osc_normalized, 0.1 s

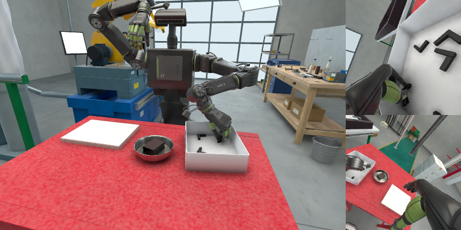R 356 -57 390, 0 0 -100, 100 0 0, 96, tips 15 -12 123, 21 106 124, 4 106 125, -13 107 122, -28 104 102. L 484 325 20, -30 16 -94, -47 -88 0, 0, tips 15 -35 124, 16 -56 126, 6 -44 67, -10 -41 60, -21 -40 54. Camera 1216 278 399, -91 -20 -36, -22 97 1

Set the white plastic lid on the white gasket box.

[0.000, 0.000, 0.000, 0.000, 0.000, 0.000, -1.00, 0.000, 0.000, 0.000, 0.000, 0.000, 0.000, 0.000, 0.000, 0.000, 0.000, 0.000, 0.000, 0.000, 0.000, 0.000, 0.022, 0.001, 0.014, 0.012, -0.002, 0.014, 0.99, 0.000, 0.000, 0.000, 0.000, 0.000, 0.000, 0.000, 0.000, 0.000, 0.000, 0.000, 0.000, 0.000, 0.000, 0.000]
